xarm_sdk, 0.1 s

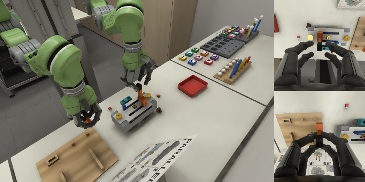R 500 -139 152, -4 0 -100, 0 100 0, 4, tips 19 -9 146, 18 10 146, -18 6 146, -18 -4 146. L 501 87 181, 5 2 -100, 0 -100 -2, 32, tips 18 24 147, 18 -24 146, -18 -24 146, -18 24 146. Base. Camera 857 -203 582, -56 45 -69, 66 75 -6
right.set_servo_cartesian([499.6, -139.5, 152.2, -179.9, -2.2, -180.0])
right.set_gripper_position(24)
right.move_thumb(18.6, -9.2, 146.3)
right.move_index(18.4, 10.4, 145.9)
right.move_middle(-18.4, 5.8, 145.7)
right.move_ring(-18.4, -3.9, 146.1)
left.set_servo_cartesian([501.2, 86.8, 181.0, -179.0, -2.7, 0.1])
left.set_gripper_position(215)
left.move_thumb(18.2, 23.7, 146.8)
left.move_index(18.4, -24.1, 146.5)
left.move_middle(-18.4, -24.0, 146.3)
left.move_ring(-18.4, 23.8, 146.4)
base.move(0.0, 0.0, 0.0)

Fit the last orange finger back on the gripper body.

right.set_servo_cartesian([506.6, -84.3, 175.9, -180.2, -0.7, -179.9])
right.set_gripper_position(0)
right.move_thumb(18.5, 11.5, 135.3)
right.move_index(18.4, -20.7, 128.1)
right.move_middle(-18.4, -22.6, 127.3)
right.move_ring(-18.4, 26.2, 125.7)
left.set_servo_cartesian([500.3, 117.4, 205.9, -179.5, -1.7, 0.2])
left.move_thumb(18.2, 23.6, 146.7)
left.move_index(18.4, -24.5, 146.5)
left.move_middle(-18.4, -24.1, 146.3)
left.move_ring(-18.4, 23.9, 146.3)
base.move(-0.1, -0.2, 0.0)
